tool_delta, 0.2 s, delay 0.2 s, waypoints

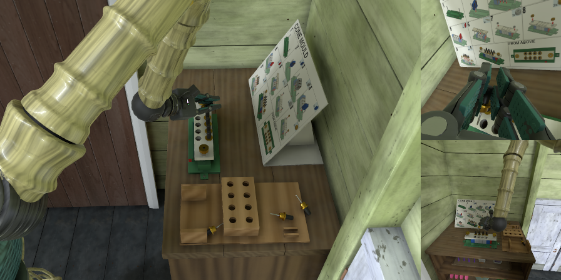R 2 850 915, 71 47 53, 18 60 -78, 12. Base. Camera 1852, 0 74 67, 100 0 0

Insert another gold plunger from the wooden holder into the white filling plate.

R466470488517542453496 B500500500
